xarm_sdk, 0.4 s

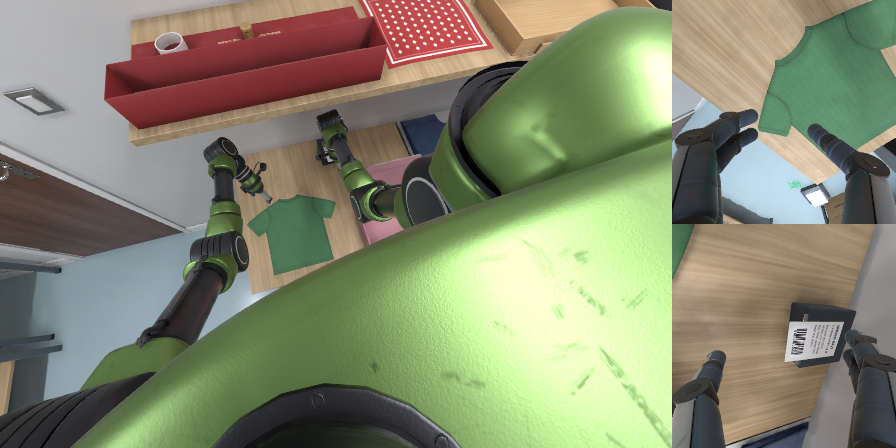R 572 -354 938, 33 -12 -94, 94 -10 34, 126, tips 0 -75 146, 12 74 147, -12 74 147. L 561 0 987, 0 0 -100, -93 -36 0, 54, tips 0 35 145, 12 -36 146, -12 -36 146. Base. Camera 79 -31 1800, 26 -18 -95, -56 -83 0
right.set_servo_cartesian([572.3, -353.5, 938.2, 160.0, 4.5, 82.5])
right.set_gripper_position(850)
right.move_thumb(0.0, -74.9, 145.6)
right.move_index(11.5, 73.7, 146.7)
right.move_middle(-11.5, 73.7, 146.7)
left.set_servo_cartesian([560.5, -0.1, 987.4, 180.0, 0.3, -69.0])
left.set_gripper_position(364)
left.move_thumb(0.0, 34.8, 145.0)
left.move_index(11.5, -36.3, 146.3)
left.move_middle(-11.5, -36.3, 146.3)
base.move(0.0, 0.0, 0.0)

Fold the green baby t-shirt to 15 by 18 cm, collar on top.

right.set_servo_cartesian([580.0, -286.9, 943.6, 155.4, 3.9, 78.5])
right.move_index(11.5, 73.6, 146.8)
right.move_middle(-11.5, 73.6, 146.8)
left.set_servo_cartesian([557.2, 21.7, 991.0, 180.0, 0.2, -59.6])
left.set_gripper_position(474)
left.move_thumb(0.0, 44.5, 145.6)
left.move_index(11.5, -43.0, 146.5)
left.move_middle(-11.5, -43.0, 146.5)
